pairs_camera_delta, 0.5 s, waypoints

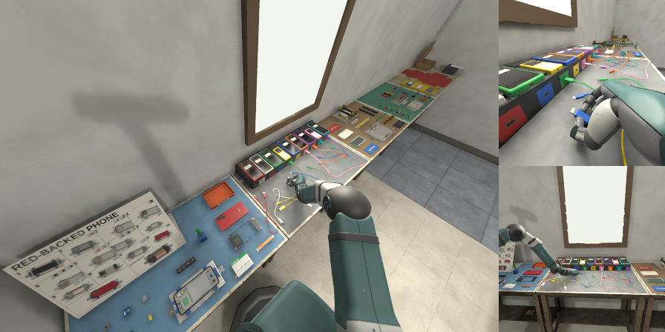R 243 85 993, -44 10 89, 74 -53 43, 5, tips 18 33 106, 18 59 108, 7 45 62. Base. Head 52 50. Camera 825, 0 -64 -77

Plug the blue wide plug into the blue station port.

position x=-22 y=-7 z=+36 rotation rx=+4.3 ry=-2.1 rz=+3.4 grip=-5 thumb thumb_x=-1 thumb_y=+7 thumb_z=-5 index index_x=+2 index_y=-10 index_z=-6 middle middle_x=+0 middle_y=+0 middle_z=+1 | base forward=+0 left=+0 turn_left=+0.0
